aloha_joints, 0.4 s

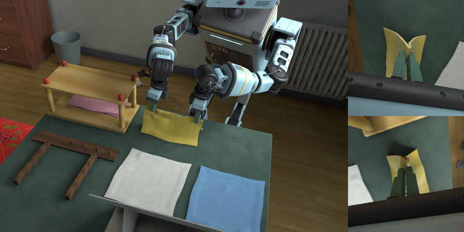R joints 128 -2 -81 34 75 -100 -68, 694 -94 104, 4 -16 -99, -98 -21 0, 5. L joints 123 13 -73 61 80 -100 -31, 651 94 103, 2 -4 -100, 98 21 1, 6. Torso joints 262. Base. Camera 1614 472 981, -68 -34 -65, -50 86 7
[2.144, 0.229, -1.277, 1.069, 1.398, -1.752, -0.550, 0.05, 2.238, -0.027, -1.421, 0.591, 1.316, -1.747, -1.190, 0.04, 0.262, 0.000, 0.000, 0.000]

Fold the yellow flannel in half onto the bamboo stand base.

[2.197, 0.290, -1.286, 1.216, 1.412, -1.762, -0.471, 0.06, 2.271, 0.089, -1.405, 0.868, 1.321, -1.768, -1.029, 0.00, 0.263, 0.000, 0.000, 0.000]
